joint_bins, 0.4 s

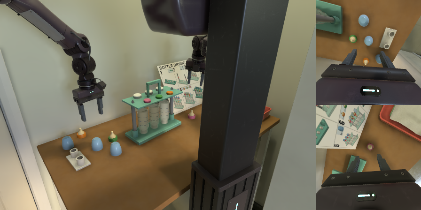R joints -16 -4 13 114 -8 -89 44, 389 -291 211, 13 -3 -99, -76 -64 -8, 53. L joints 79 51 -124 102 -49 -14 -23, 380 256 168, 0 -1 -100, -34 94 0, 71. Torso joints 944. Base. Camera -421 394 556, 79 -45 -41, -50 -87 -1

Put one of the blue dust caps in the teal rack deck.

128 128 128 128 128 128 128 124 100 112 129 93 150 130 105 164 128 128 128 128
